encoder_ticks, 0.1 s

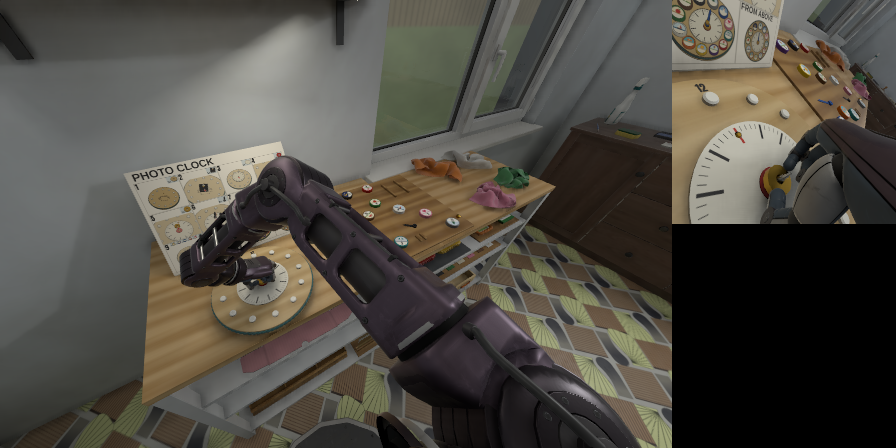R joints 101 -4 -138 78 93 -80 152, 519 -43 36, 1 -4 -100, 27 -96 4, 11, tips 14 22 90, 15 56 91, 5 36 59, -8 34 53, -18 33 48. Torso joints 608. Base. Camera 123 -41 556, 64 -37 -67, -50 -87 0
3199,2003,483,2939,3110,1133,3775,11,14,22,90,15,56,91,5,36,59,-8,34,53,-18,33,48,608,0,0,2048

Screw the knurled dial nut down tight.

3219,2060,490,3077,2931,1201,3703,17,13,17,91,15,60,91,5,36,59,-8,34,53,-18,33,48,608,0,0,2048
